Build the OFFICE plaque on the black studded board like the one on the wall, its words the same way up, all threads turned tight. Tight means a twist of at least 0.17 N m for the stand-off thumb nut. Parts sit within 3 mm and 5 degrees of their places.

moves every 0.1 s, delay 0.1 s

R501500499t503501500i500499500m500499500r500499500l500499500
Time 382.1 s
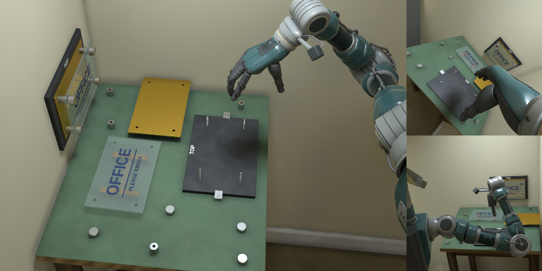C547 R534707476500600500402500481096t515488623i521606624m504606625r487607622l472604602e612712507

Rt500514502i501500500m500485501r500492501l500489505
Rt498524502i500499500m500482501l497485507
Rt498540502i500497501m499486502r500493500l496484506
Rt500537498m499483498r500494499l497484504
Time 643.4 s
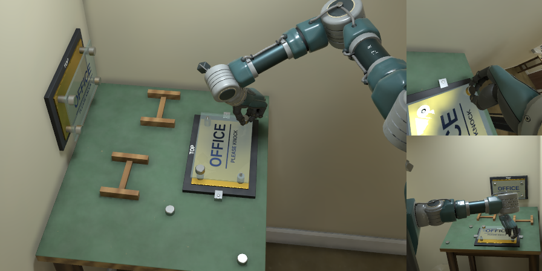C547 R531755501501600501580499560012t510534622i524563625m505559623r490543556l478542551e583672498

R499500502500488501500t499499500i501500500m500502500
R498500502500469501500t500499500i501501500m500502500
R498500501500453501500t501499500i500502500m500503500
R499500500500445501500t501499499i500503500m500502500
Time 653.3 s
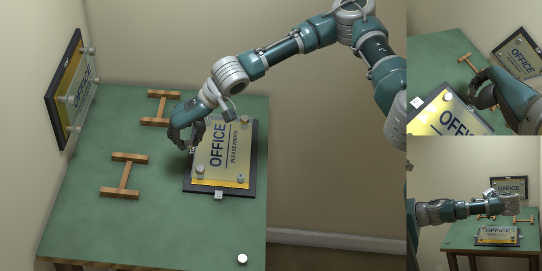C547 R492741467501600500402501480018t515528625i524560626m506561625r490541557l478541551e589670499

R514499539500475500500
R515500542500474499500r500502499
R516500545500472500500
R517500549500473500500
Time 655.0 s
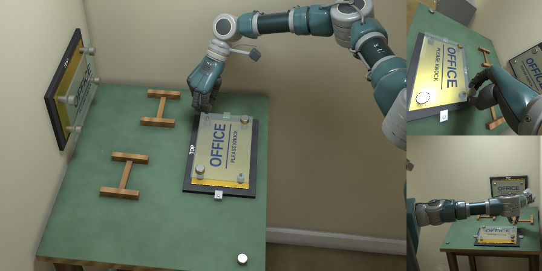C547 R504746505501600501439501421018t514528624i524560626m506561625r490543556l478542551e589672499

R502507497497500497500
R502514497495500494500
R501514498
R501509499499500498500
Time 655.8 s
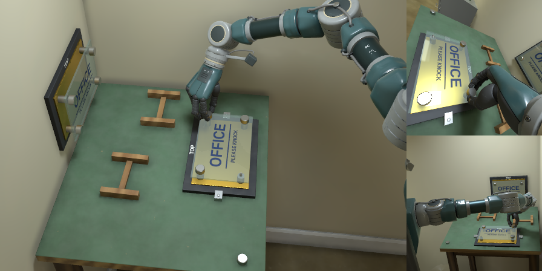C547 R505753504507600496439501421018t514528624i524559626m506561625r490543556l478542551e582671498

R501501499501522500500
R502500499501541500500
R502499499500547500500
R502499499500542500500
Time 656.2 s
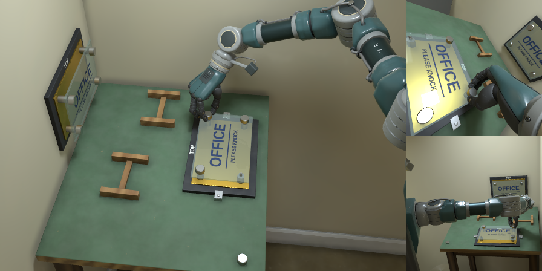C547 R504754504505600494414502449017t513528624i524559626m506561625r490543556l478542551e591672499

R501500499500537500500t504513497i498492497
R501499499500532501500
R501498500500527501500
R501498499500523500500
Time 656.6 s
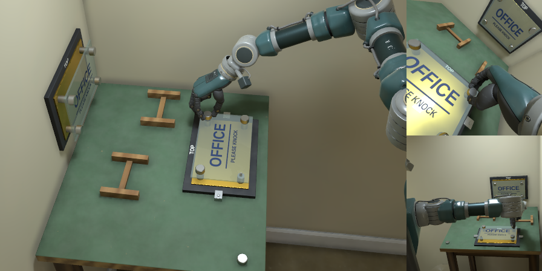C547 R504754504501600493400501496017t514528624i524559626m506561625r490543556l478542551e600668500

R501498499500522500500
R501498498500523500500
R501498498500525500500
R501499498500527500500
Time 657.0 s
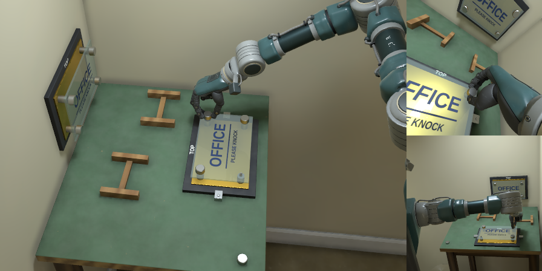C547 R504754504499600493404502527017t514528624i524559626m506562625r490543556l478542551e600663500

R501499499500528500500
R501498499500529501500
R501498499501537500500
R501499499500547500500
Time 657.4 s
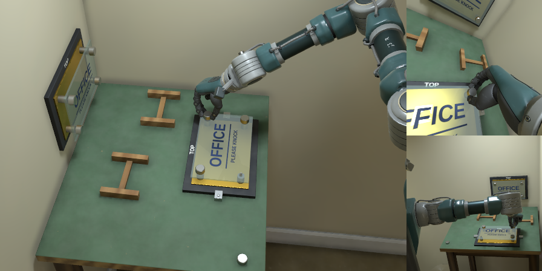C547 R504754504496600494422501562018t514528624i524559626m506562626r490543556l478542551e599664500

R501499499500555500500
R502499498500558500500
R502499498500558499500
R501499498500558499500
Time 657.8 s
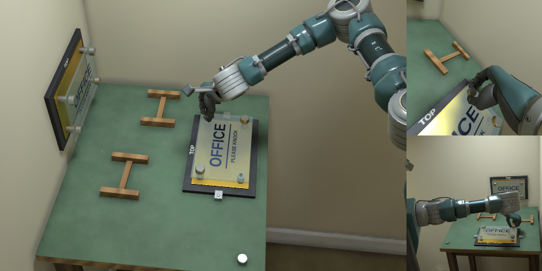C547 R504754505492600499486500599017t514528624i524560626m506562626r490543556l478542551e587668499

R502498498500558499500
R502498498500558500500
R502499498499558500500
R501499497499557499500e462509481
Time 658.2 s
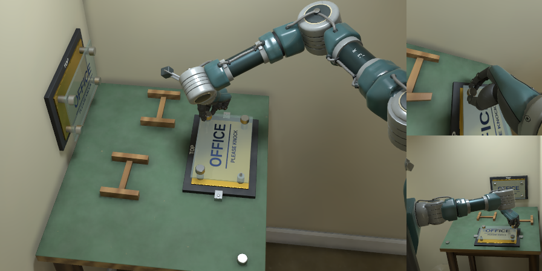C547 R504754505494600505561500579018t514528624i524559626m506562626r490543556l478542551e570673494

R501497497499542499500
R501494498500520500500
R502494498
hold
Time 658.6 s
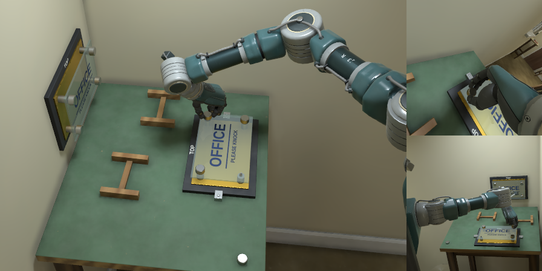C547 R505753505497600507591500542018t514528624i524560626m506562626r490543556l478542551e560675489

hold
R501498498496498498500t503512497
R500500498493492496500t501505499i500496499m500497499
R500501498495472497500t499500500i500501500m500501500
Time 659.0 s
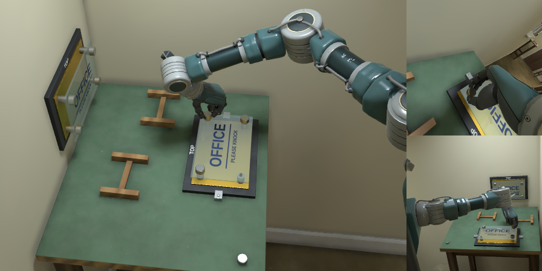C547 R505753505499600504590499544018t515528625i524560626m506562626r490543556l478542551e560675489

R500500498498451499500t499499500
R501500498500440500500t499498500i499501500m500502500
R501500499500438500500t500497500i499501500m500502500
R501500499500437500500t500495500i499502499m500504500
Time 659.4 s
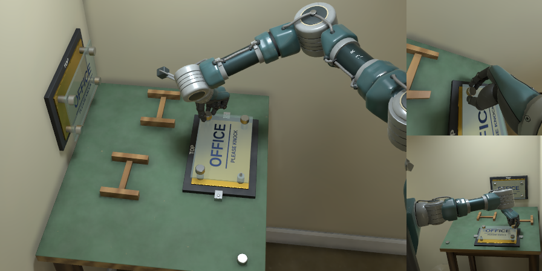C547 R504754505500600500544500590022t515527625i524564627m506564626r490543556l478542551e568674493

R501500499500437500500t500497500i500502499
R502499498500438500500t500499500e549487513
R502499499500439501500t500501500i500503500r500499502l500499501
R502499499500443501500t500502500r500498504l500498504e541491506
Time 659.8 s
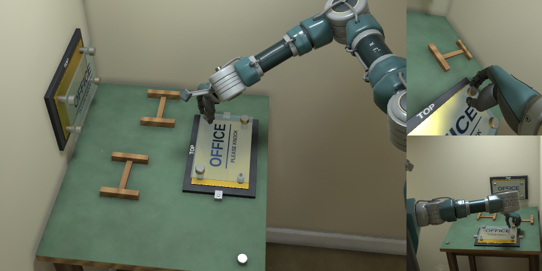C547 R504754504501600500459501591028t515524625i524566626m506568626r490543556l478542551e586669498

R502499500499447501500t500502500r500496505l501497504
R501499499499456501500t500502500m500500499r500499506l501499505
R501499501500467501500r500500504
R500499500500475501500r500501503l500500503
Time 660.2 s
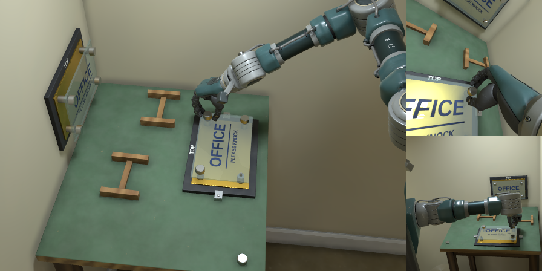C547 R505754503501600499410501544027t515526625i523568626m506568626r490540562l479539556e599665500

R500499500500478500500r500500502
R500499499500478500500i500499499r500500502l500500502
R501499500500478500500
R501499500500478500500r500499501
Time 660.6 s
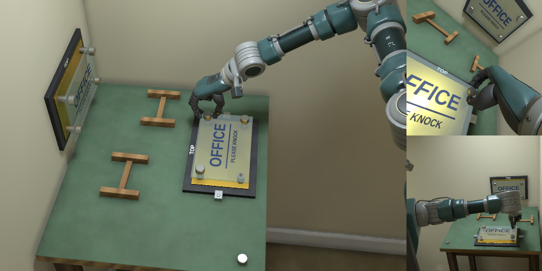C547 R504754504501600499401501513026t515526625i523567625m506568625r490541565l478539559e599662499

R501499499500477501500e501512501
R501500497500476500500
R500499497500476500500
R500499497500476500500
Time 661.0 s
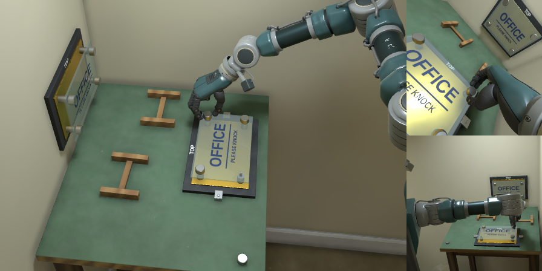C547 R505754504501600499402501481026t515526625i523567625m506568625r490540566l478539559e599665500

R501499498500472500500
R501499498500462500500
R501499498500457501500
R500498498500469501500
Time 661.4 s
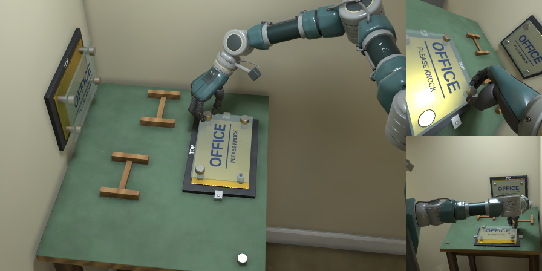C547 R505754504501600500420501440026t515526625i523567625m506568625r490540566l478539559e594670500

hold
R501498498500497500500
R502499499
hold
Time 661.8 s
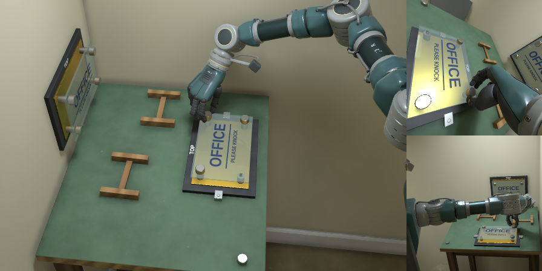C547 R504753504501600499433500426027t515525625i523567625m506568625r490540566l478539559e588671499

Rt500502499i501499500m500498500
R501499499501501500500i501496500m500495500
R501499499501503500500t500501500
R502499499500504500500t500499500i500496500m500495500
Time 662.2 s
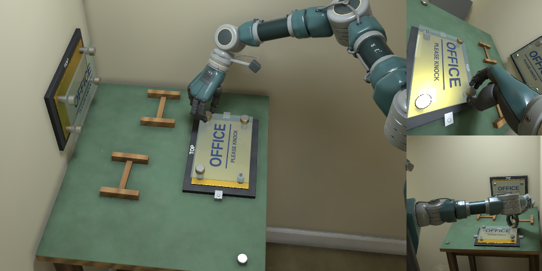C547 R504754504501600500433500426024t515526624i524565625m506565625r490540566l478539559e588671499

R502499499500504500500i500496500m500495500
R502499498500504500500i500496500m500495500
R501500499500505500500i500496500m500501500
R502500499500518500500t500501500i499495500
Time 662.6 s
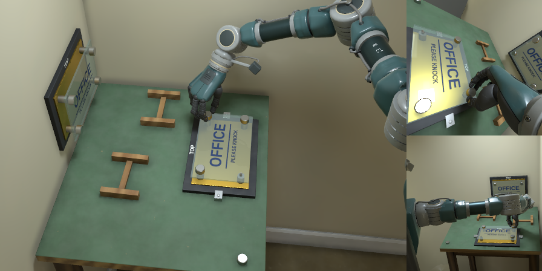C547 R504754504501600500428500430021t515525624i524560625m506561626r490540566l478539559e589670499

R503500500500532499500t500504500i499499500m500497499
R503499500500540500500t501510498i499497499m500493498r500501498l501500499e525494502
R501498500500535500500t501513497i499495498m500491497r500500497l501500497
R501498500501528501500t501514496i498492497m499489496r500500497
